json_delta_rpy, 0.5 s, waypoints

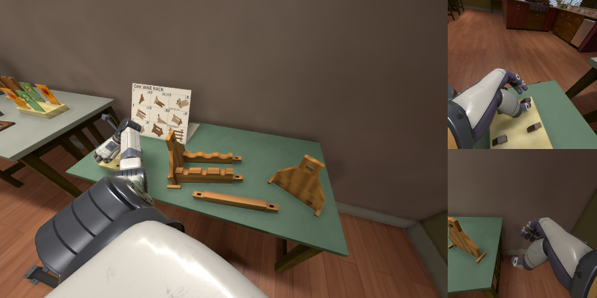R 529 -321 1068, 21 58 -79, 97 1 26, 53, tips 15 12 124, 21 80 126, 4 81 125, -13 81 122, -27 83 109. L 116 856 875, -29 64 -71, 91 41 0, 26, tips 15 -26 124, 24 -68 126, 6 -67 125, -10 -40 66, -22 -39 60. Base. Head 40 44. Camera 113 53 1421, 55 46 -69, 64 -77 0

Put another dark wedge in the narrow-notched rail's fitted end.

{"right": {"position": {"x": 0.0, "y": 0.1, "z": 0.0}, "thumb": {"thumb_x": 0.0, "thumb_y": -0.5, "thumb_z": 0.0}, "index": {"index_x": 0.1, "index_y": 0.2, "index_z": 0.0}, "middle": {"middle_x": 0.0, "middle_y": 0.1, "middle_z": 0.0}, "ring": {"ring_x": 0.0, "ring_y": 0.2, "ring_z": 0.0}, "little": {"little_x": 0.0, "little_y": -0.6, "little_z": -0.4}}, "left": {"position": {"x": -0.3, "y": 6.6, "z": -30.2}, "rotation": {"roll": -0.3, "pitch": -0.3, "yaw": 1.1}, "grip": 0.25, "thumb": {"thumb_x": 0.0, "thumb_y": -2.5, "thumb_z": 0.0}, "index": {"index_x": 0.0, "index_y": 3.0, "index_z": 0.0}, "middle": {"middle_x": 0.0, "middle_y": 2.6, "middle_z": 0.0}, "ring": {"ring_x": 0.0, "ring_y": 0.1, "ring_z": -0.1}, "little": {"little_x": 0.5, "little_y": -0.1, "little_z": -0.3}}, "base": {"forward": -0.1, "left": 0.2, "turn_left": 0.0}}
